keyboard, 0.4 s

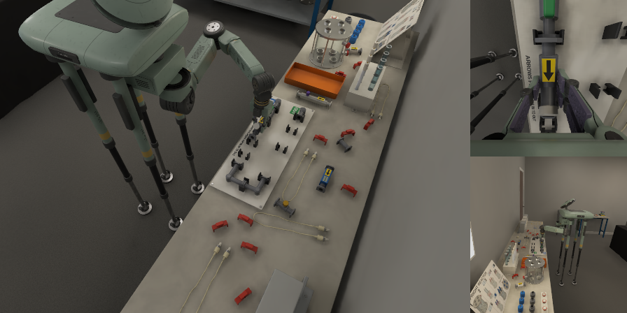R 103 1008 907, 0 100 0, 88 0 -48, 28. Base. Camera 1080, 0 81 59, 100 1 0

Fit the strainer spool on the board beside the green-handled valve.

> d1 f10 w1 x28
